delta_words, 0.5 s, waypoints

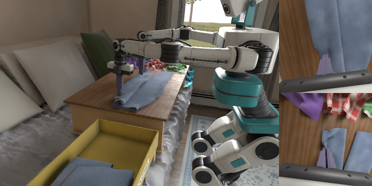R 19 412 1358, 0 100 1, 95 0 -32, 4. L -99 413 971, -4 100 2, 94 5 -35, 0. Base. Camera 1184, 1 39 92, 100 -2 0

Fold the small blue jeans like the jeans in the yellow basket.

R right 2 down 4 tipnear 1 close 1 L right 2 down 4 near 1 tipaway 0 open 1 B500500500
